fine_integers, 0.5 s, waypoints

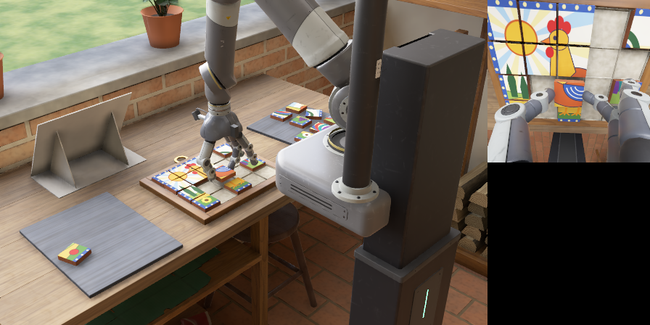R 482 40 56, 0 0 -100, 4 -100 0, 50, tips 0 -38 176, 30 103 173, 0 35 178, -30 98 175. Base. Camera -649 971 906, 65 -58 -49, -67 -74 -2
48237,3951,5593,31402,616,35,4987,0,-3776,17583,3034,10333,17320,0,3542,17789,-3034,9817,17543,0,0,0

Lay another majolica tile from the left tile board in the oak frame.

48270,3978,4184,31393,652,31,3506,0,-3576,17583,3034,10432,17221,0,3242,17789,-3034,9890,17496,23,1,2
